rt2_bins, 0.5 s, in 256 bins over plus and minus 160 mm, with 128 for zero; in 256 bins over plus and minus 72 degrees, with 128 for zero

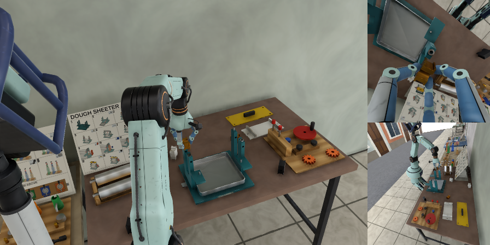R 446 -209 240, -1 1 -100, -2 100 1, 25, tips 0 -26 147, 14 9 145, -15 9 144. Base. Camera -455 -5 978, 80 -19 -57, -30 -95 -10

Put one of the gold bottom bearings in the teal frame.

0 132 126 126 128 128 128 237 128 128 128 128 128 128 128 128 128 128 128 128
